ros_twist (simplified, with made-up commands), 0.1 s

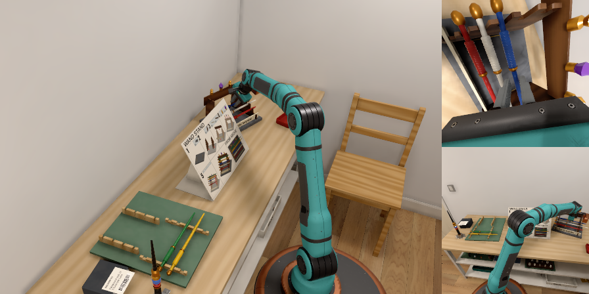R 732 -616 886, 47 -18 -86, 81 -29 51, 19. Camera -17 1121 2004, 34 -72 -60, -90 -44 2

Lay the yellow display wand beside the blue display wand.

twist: {linear: {x: -0.119, y: 0.137, z: 0.079}, angular: {x: 0.04, y: 0.01, z: 0.06}}
gripper: {position: 0.019}
